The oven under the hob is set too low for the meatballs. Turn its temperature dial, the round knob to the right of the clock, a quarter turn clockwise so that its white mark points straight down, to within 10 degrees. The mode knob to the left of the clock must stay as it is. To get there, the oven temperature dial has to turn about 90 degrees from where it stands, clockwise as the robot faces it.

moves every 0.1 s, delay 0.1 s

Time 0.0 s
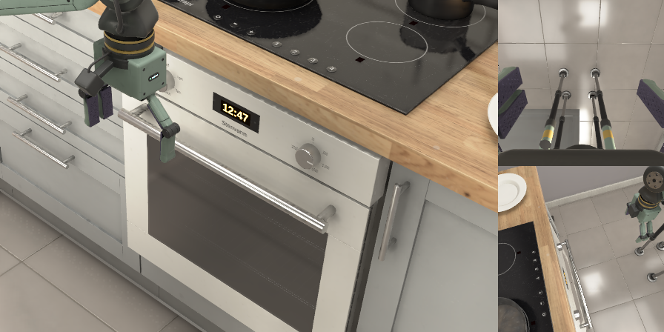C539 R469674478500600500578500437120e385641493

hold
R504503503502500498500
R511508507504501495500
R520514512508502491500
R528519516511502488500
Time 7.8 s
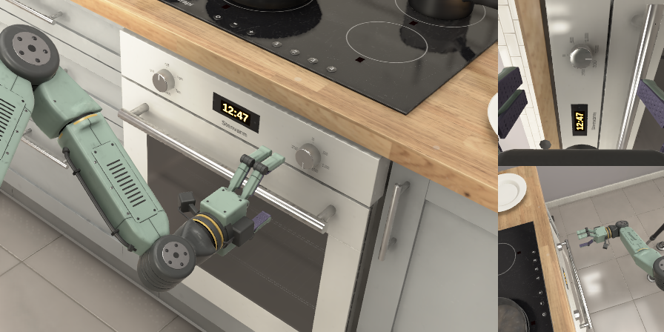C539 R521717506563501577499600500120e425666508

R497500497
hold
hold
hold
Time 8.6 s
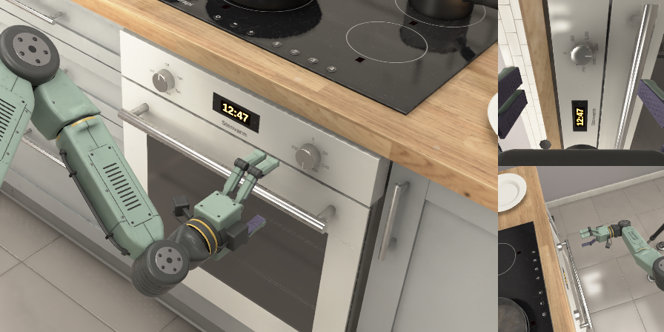C539 R519717505563500577499600500120e425667508

hold
hold
hold
hold
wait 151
done
